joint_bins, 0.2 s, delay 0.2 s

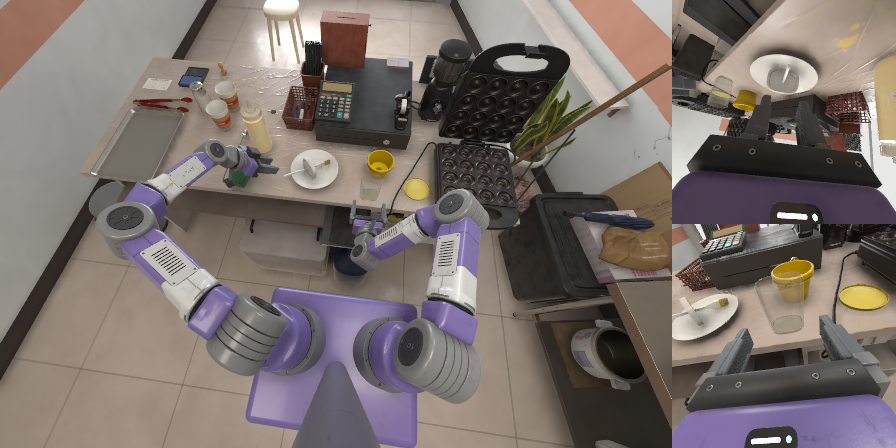R joints 16 83 20 120 -1 -95 138, 497 -50 81, 95 0 -31, 0 -100 0, 94. L joints 64 64 60 84 140 -40 120, 569 309 163, 44 -52 -73, 76 65 0, 36. Torso joints 290. Camera 29 8 926, 41 5 -91, 13 -99 0

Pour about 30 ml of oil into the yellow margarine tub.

128 128 128 129 128 128 128 255 128 128 128 128 128 128 128 99 128
